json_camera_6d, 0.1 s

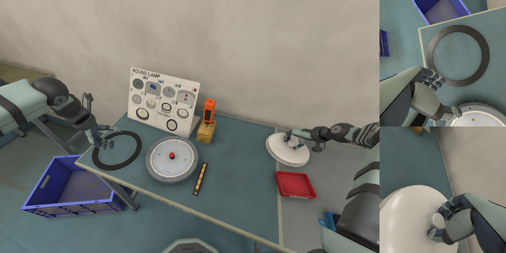R 479 82 691, -1 68 73, -42 -67 62, 37, tips 13 15 104, 17 65 105, 3 65 105, -10 66 103. L -299 42 581, 69 26 68, 63 -69 -37, 56, tips 13 -5 104, 17 -74 105, 3 -73 105, -10 -74 102. Base. Camera 1455, 0 -68 -73
{"right": {"position": [0.479, 0.082, 0.691], "rotation": [-0.910, 0.299, -0.289, -0.416, -0.666, 0.619], "gripper": 0.037, "thumb": [0.013, 0.015, 0.104], "index": [0.017, 0.065, 0.105], "middle": [0.003, 0.065, 0.105], "ring": [-0.010, 0.066, 0.103]}, "left": {"position": [-0.299, 0.042, 0.581], "rotation": [-0.367, -0.681, 0.634, 0.625, -0.685, -0.374], "gripper": 0.056, "thumb": [0.013, -0.005, 0.104], "index": [0.017, -0.074, 0.105], "middle": [0.003, -0.073, 0.105], "ring": [-0.010, -0.074, 0.102]}, "base": [0.000, 0.000, 0.000]}

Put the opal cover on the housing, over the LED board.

{"right": {"position": [0.478, 0.082, 0.691], "rotation": [-0.908, 0.301, -0.291, -0.418, -0.665, 0.619], "gripper": 0.038, "thumb": [0.013, 0.016, 0.104], "index": [0.017, 0.064, 0.105], "middle": [0.003, 0.063, 0.105], "ring": [-0.010, 0.064, 0.103]}, "left": {"position": [-0.299, 0.042, 0.581], "rotation": [-0.367, -0.681, 0.634, 0.624, -0.686, -0.375], "gripper": 0.056, "thumb": [0.013, -0.005, 0.104], "index": [0.018, -0.074, 0.105], "middle": [0.003, -0.073, 0.105], "ring": [-0.010, -0.074, 0.102]}, "base": [0.000, 0.000, 0.000]}
